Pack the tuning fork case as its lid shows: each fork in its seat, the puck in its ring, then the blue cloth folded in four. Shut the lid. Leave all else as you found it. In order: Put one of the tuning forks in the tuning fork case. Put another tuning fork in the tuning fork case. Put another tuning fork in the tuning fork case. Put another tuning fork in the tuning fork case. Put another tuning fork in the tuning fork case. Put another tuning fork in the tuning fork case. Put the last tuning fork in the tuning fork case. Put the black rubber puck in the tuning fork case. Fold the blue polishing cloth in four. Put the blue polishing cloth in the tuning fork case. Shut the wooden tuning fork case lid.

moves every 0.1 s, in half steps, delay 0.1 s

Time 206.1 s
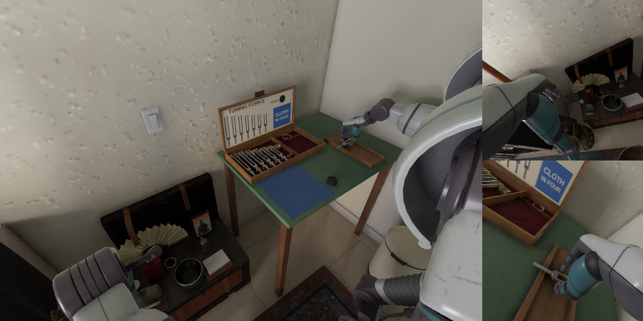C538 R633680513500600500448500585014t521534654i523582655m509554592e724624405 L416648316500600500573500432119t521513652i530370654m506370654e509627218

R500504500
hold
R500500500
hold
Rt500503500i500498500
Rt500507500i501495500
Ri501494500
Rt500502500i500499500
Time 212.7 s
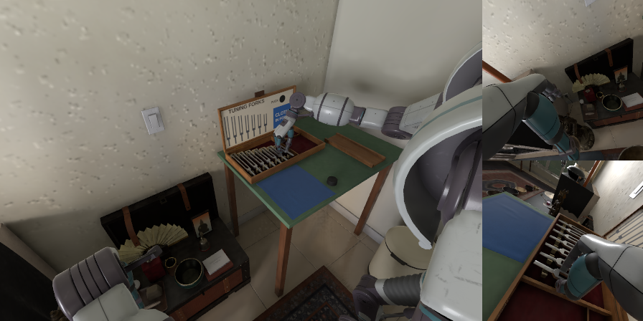C538 R546679500509600496412506452007t522539652i523578654m509556578e655624458 L416648315500600500573500432119t521513652i530370654m506370654e509627218

R498498500t500494501i499506501
R498484502t500493501
R498466502t500493502i499507502
R500454498i499506501
R506454488500500502500t500501500i500499500m500499504
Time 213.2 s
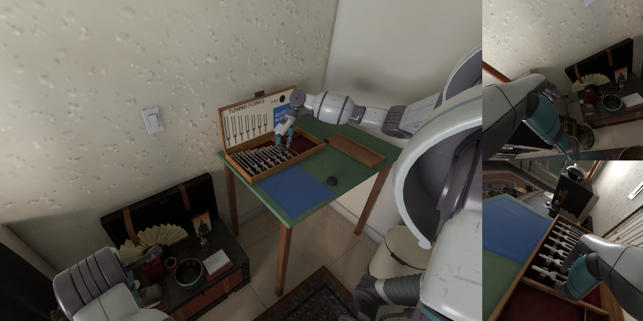C538 R546674500509600496412506452017t521533653i522585655m509556578e656622459 L416648316500600500573500432119t521513652i530370654m506370654e509627218

R527466468502498504500i501496499m500498508
R547482445506498506500m500498509
R563494425508498508500i500498500m499499509
R570496415510496510500
R572498411510496510500
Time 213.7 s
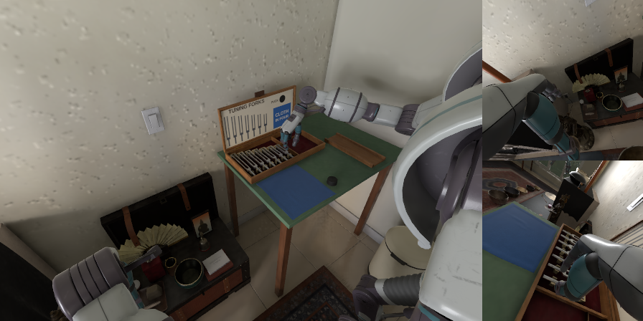C538 R556668488504600502413505451013t522534653i523582655m509554589e678621454 L416648316500600501573500432119t521513652i530370654m506370654e509627218

R572500411510496510500m500501503
R568500415508496510500
R567500421508496510500e606440474
R563500427508496508500e596430478
R561500429508496508500e588414486
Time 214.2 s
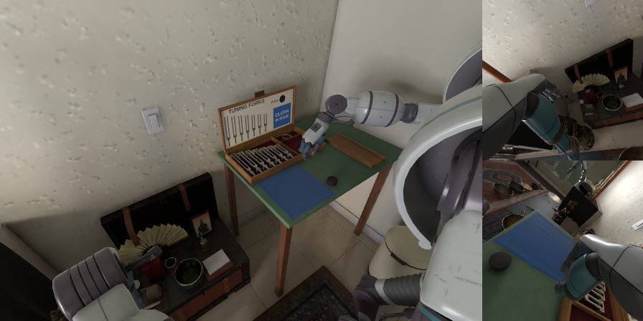C538 R574667466495599512414502449013t522535653i523581655m508554593e707608446 L416649315500600501573500432119t521513652i530370654m506370654e509627218

R555500433506498508500e576384505
R549502439506498506500e554366523
R541498449506498506500e531356535
R539502453504498506500e513352542
R537510455504498506500e497368540
